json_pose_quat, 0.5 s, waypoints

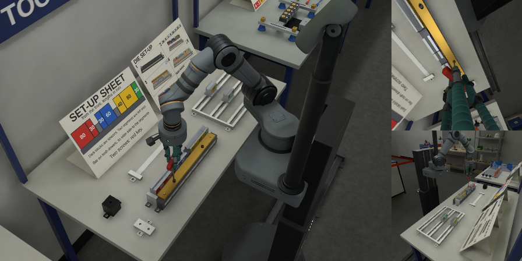R 376 225 1047, 0 1 -100, -97 -24 0, 27. Base. Camera -223 1033 2295, 36 -58 -73, -85 -53 0
{"arm": {"position": [0.376, 0.225, 1.047], "rotation": [0.003, -0.789, 0.615, 0.002], "gripper": 0.027}, "base": [0.000, 0.000, 0.000]}

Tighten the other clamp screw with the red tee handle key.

{"arm": {"position": [0.377, 0.225, 1.044], "rotation": [-0.001, -0.529, 0.849, 0.001], "gripper": 0.017}}
